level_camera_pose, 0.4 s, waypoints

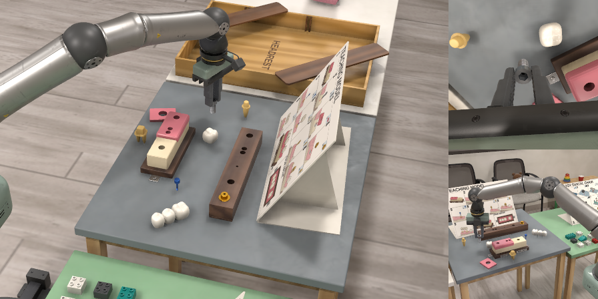R 0 1107 1624, 0 100 0, -63 1 -78, 21. Base. Camera 1979, 2 62 79, 100 -3 0
R500777656500600500437501422021 B500500500

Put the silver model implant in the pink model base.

R487767638500600501486501401000
